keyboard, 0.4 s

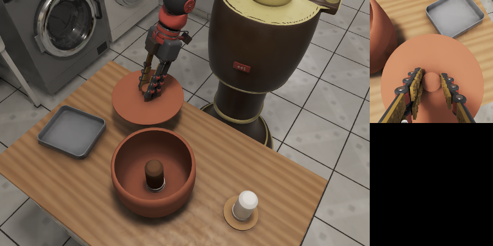R -85 711 608, -32 91 -26, -63 0 78, 34. Camera 864, 3 83 56, 100 -4 0

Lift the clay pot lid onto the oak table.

> d1 f61 x34
